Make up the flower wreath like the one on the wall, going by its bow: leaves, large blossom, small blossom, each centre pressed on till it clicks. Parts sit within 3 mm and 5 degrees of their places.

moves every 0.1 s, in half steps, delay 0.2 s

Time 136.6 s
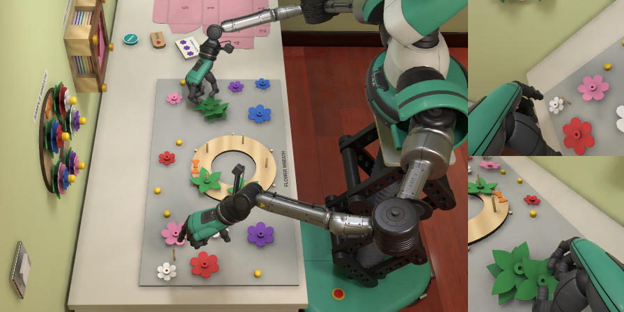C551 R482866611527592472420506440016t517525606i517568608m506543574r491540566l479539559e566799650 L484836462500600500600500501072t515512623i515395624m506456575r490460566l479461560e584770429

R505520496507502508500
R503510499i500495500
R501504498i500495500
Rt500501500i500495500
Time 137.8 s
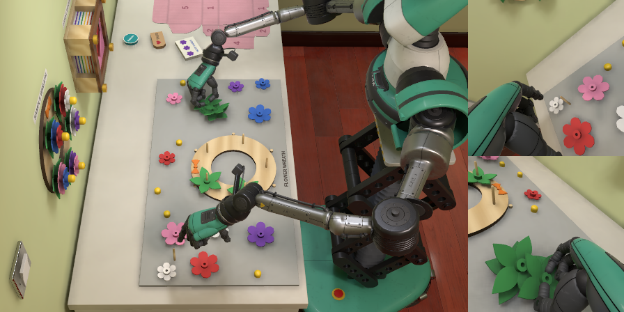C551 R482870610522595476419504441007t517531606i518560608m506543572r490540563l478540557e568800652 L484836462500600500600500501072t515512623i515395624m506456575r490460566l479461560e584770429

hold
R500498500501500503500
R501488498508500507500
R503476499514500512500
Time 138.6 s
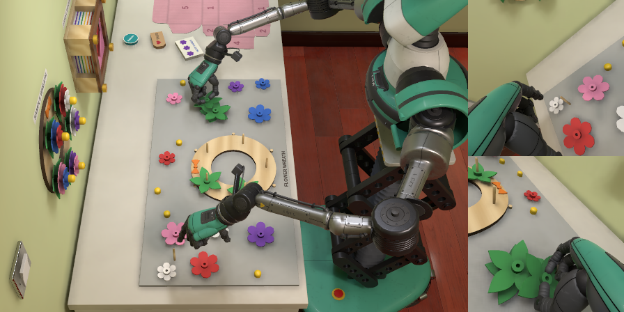C551 R482864610513598485419502441007t517531606i518560608m506543570r490540563l479540557e572794658 L484836462500600500600500501072t515512623i515395624m506456575r490460566l479461560e584770429

R514422483517504514500
R527436465515508513500
R541462443509512508500
R553488429503518502500
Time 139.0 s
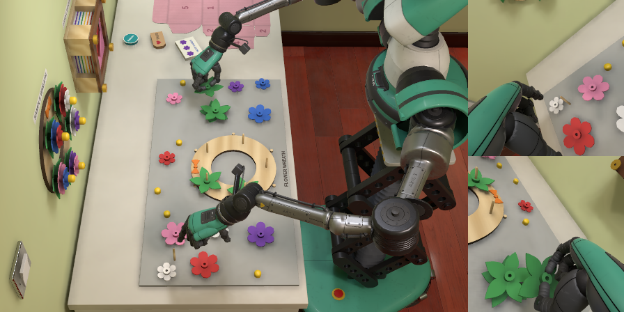C551 R484848608502600497418500443007t517531606i518560608m506543570r490540563l479540557e576787664 L484836462500600500600500501072t515512623i515395624m506456575r490460566l479461560e584770429

R557504422501522498500
R557508422498522499500
R557512419498522499500
R557512422500522500500
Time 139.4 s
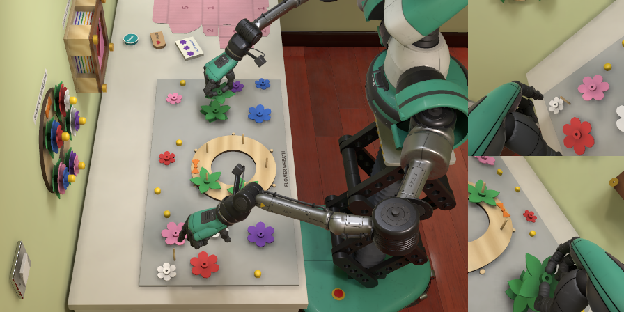C551 R495846593500600500411500454006t517531606i518560608m506543570r490540563l479540557e576789664 L484836462500600500600500501072t515512623i515395624m506456575r490460566l479461560e584770429

R557512422500522500500
R557516422499520497500e474536460
R556518421499520497500e472538452
R556518421500522500500
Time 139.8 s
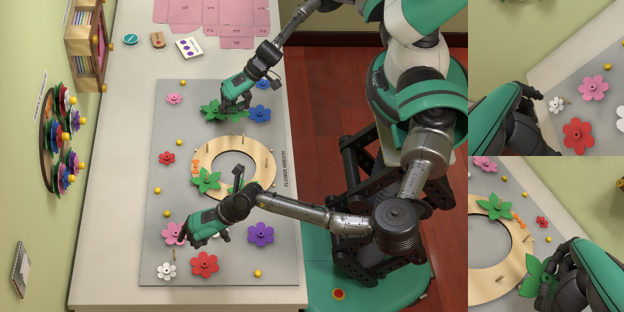C551 R507848576500600500405500469006t517531606i518560608m506543570r490540563l479540557e572797657 L484836462500600500600500501072t515512623i515395624m506456575r490460566l479461560e584770429

R558516420500522500500
R556520424500520500500
R550518432501518498500
R541518443501516498500
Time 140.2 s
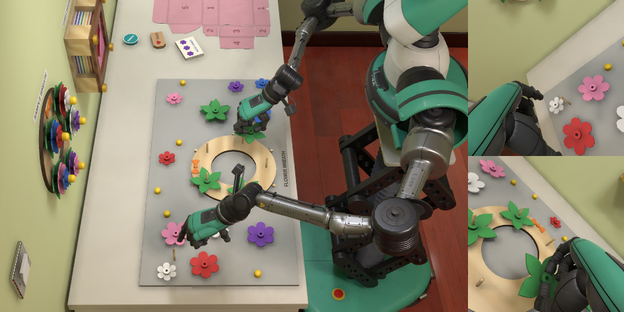C551 R519852558500600499401500484006t517531606i518560608m506543570r490540563l479540557e567807644 L484836462500600500600500501072t515512623i515395624m506456575r490460566l479461560e584770429

R531516458500512500500
R522514473500508500500
R512508486
hold
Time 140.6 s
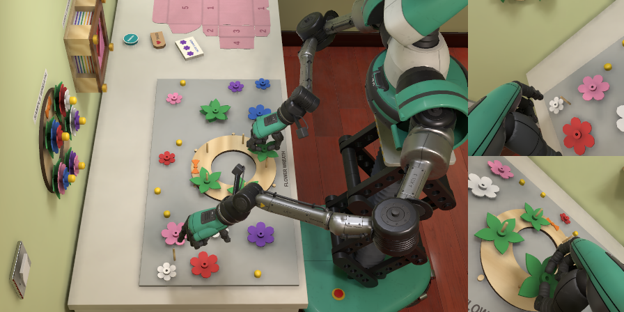C551 R527855547500600500400500494006t517531606i518560608m506543570r490540563l479540557e566814633 L484836462500600500600500501072t515512623i515395624m506456575r490460566l479461560e584770429

hold
R499500502
hold
hold
hold
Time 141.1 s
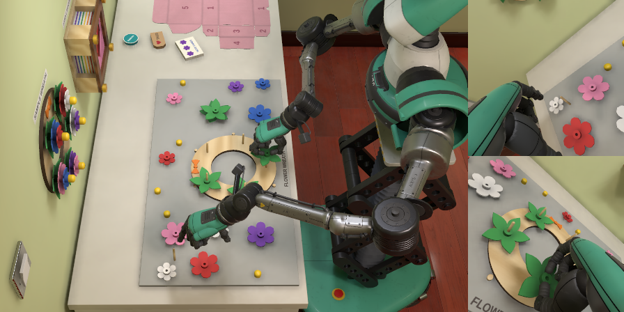C551 R528856546500600500400500495006t517531606i518560608m506543570r490540563l479540557e566814632 L484836462500600500600500501072t515512623i515395624m506456575r490460566l479461560e584770429

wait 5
R502500497t501501500i500498499r500501499
R501500494t501502500i500497499m500500499r500501498l500500499e493496496
R501502494500498500500m500500498l500500498
R501504498r500500498
R503508499t500502499i501496498m500500498
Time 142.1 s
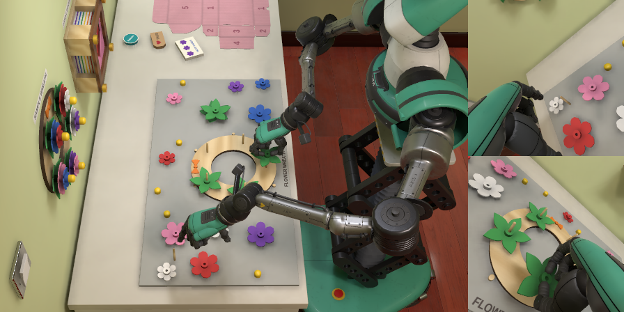C551 R528857545500600500400500495006t518531607i518560608m506543569r490541562l479540556e565813632 L484836462500600500600500501072t515512623i515395624m506456575r490460566l479461560e584770429

R500508500l500501499
R500510500
R500510500
hold
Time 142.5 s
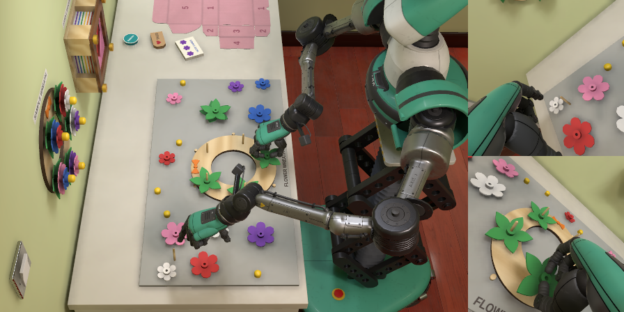C551 R528858545500600500400500494005t518532607i518560608m506543568r490541560l478540554e565814632 L484836462500600500600500501072t515512623i515395624m506456575r490460566l479461560e584770429

hold
R500500500
hold
hold
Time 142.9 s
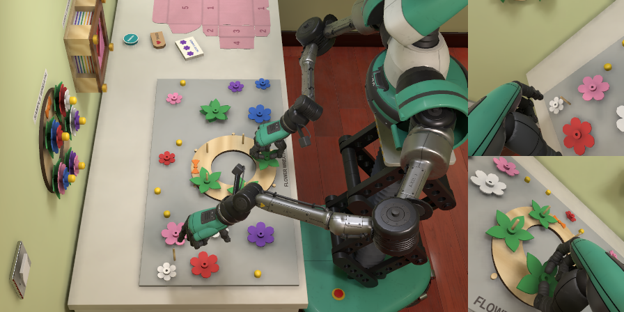C551 R528859545500600500400500494005t518532607i518560608m506543568r490541560l478541554e565814632 L484836462500600500600500501072t515512623i515395624m506456575r490460566l479461560e584770429

hold
hold
hold
hold
hold
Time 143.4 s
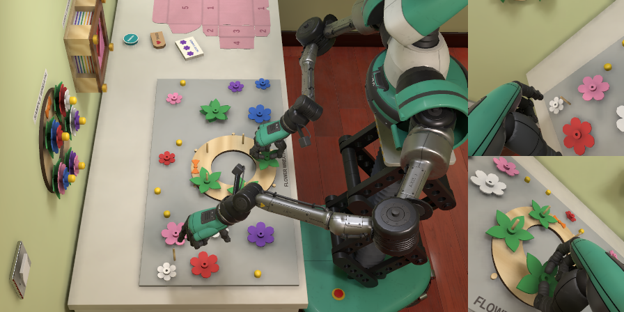C551 R528859545500600500400500494005t518532607i518560608m506543568r490541560l478541554e566814632 L484836462500600500600500501072t515512623i515395624m506456575r490460566l479461560e584770429

hold
R500508500499496502500
R500518500499492502500t499501499i500498499m500500501r500500501l501499501
R500528500498490503500t499500500
R500530500496488503500m500500502l501499502
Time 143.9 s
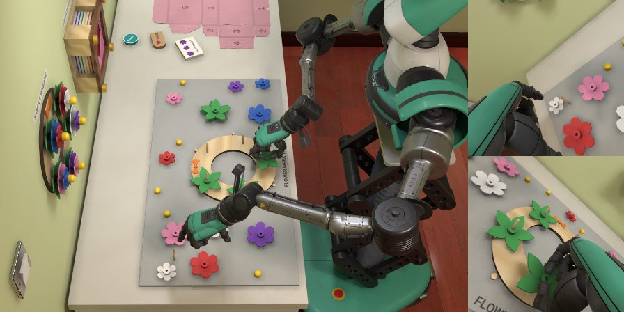C551 R528860545500600499400500492005t518532607i519559607m506543568r490541560l478541554e566814633 L484836462500600500600500501072t515512623i515395624m506456575r490460566l479461560e584770429

R502530501496486503500m500500502r500500501
R501526503496488503500i500499500m500500502r500500502
R499518502499492502500l500500501
R497510498499496502500m500500502l500500501
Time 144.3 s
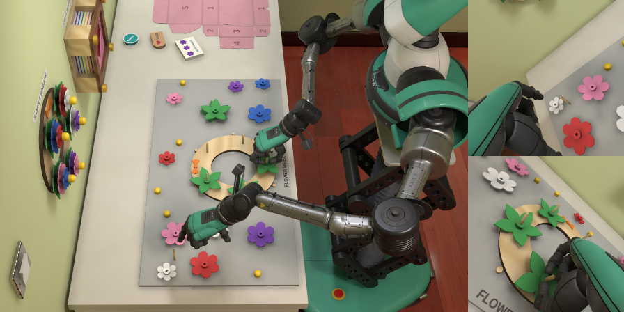C551 R528867545498600497401498483005t518531607i518559607m507543569r490541562l479539556e569815636 L484836462500600500600500501072t515512623i515395624m506456575r490460566l479461560e584770429

R499506497
R498504499r500500501l500500501
hold
hold
